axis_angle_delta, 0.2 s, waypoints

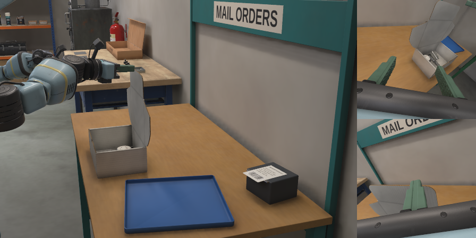R 672 -109 1170, 89 44 -10, 44 -90 -2, 0. L 487 320 1061, 70 -62 -34, -63 -77 9, 80. Base. Camera 531 -1481 1421, 21 93 -30, 98 -22 -1

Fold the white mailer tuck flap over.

right position: 2.6 0.7 0.6; rotation: 0.38 -0.92 -0.01 2.0; gripper: 0.0
left position: 2.9 -1.2 -1.0; rotation: 0.98 0.09 0.17 3.0
